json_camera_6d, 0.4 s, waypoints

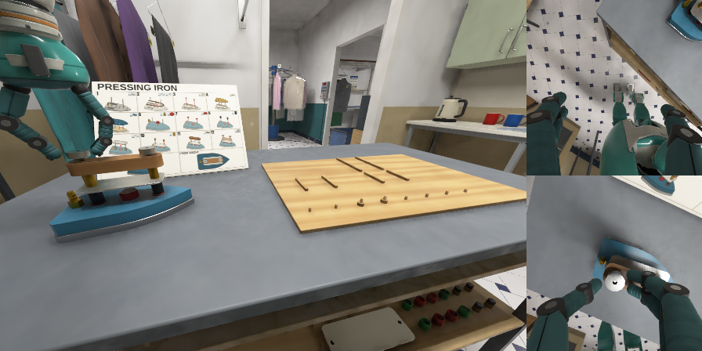R -309 -46 288, -4 92 40, 74 -24 63, 34, tips 0 -26 145, 12 25 146, -12 25 146. L -277 -59 -102, 0 92 39, 62 -31 72, 126, tips 0 75 145, 12 -74 147, -12 -74 147. Base. Head -52 23. Camera 213, 0 -92 -39
{"right": {"position": [-0.309, -0.046, 0.288], "rotation": [-0.675, -0.318, 0.666, 0.737, -0.245, 0.630], "gripper": 0.034, "thumb": [0.000, -0.026, 0.145], "index": [0.012, 0.025, 0.146], "middle": [-0.012, 0.025, 0.146]}, "left": {"position": [-0.277, -0.059, -0.102], "rotation": [-0.784, -0.240, 0.573, 0.621, -0.310, 0.720], "gripper": 0.126, "thumb": [0.000, 0.075, 0.145], "index": [0.012, -0.074, 0.147], "middle": [-0.012, -0.074, 0.147]}, "base": [0.000, 0.000, 0.000], "head": [-0.901, 0.401]}

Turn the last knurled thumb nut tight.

{"right": {"position": [-0.308, -0.046, 0.287], "rotation": [-0.997, -0.010, -0.074, -0.063, -0.404, 0.913], "gripper": 0.034, "thumb": [0.000, -0.026, 0.145], "index": [0.012, 0.024, 0.146], "middle": [-0.012, 0.026, 0.146]}, "left": {"position": [-0.277, -0.059, -0.102], "rotation": [-0.784, -0.240, 0.573, 0.621, -0.310, 0.720], "gripper": 0.126, "thumb": [0.000, 0.075, 0.145], "index": [0.012, -0.074, 0.147], "middle": [-0.012, -0.074, 0.147]}, "base": [0.000, 0.000, 0.000], "head": [-0.899, 0.400]}
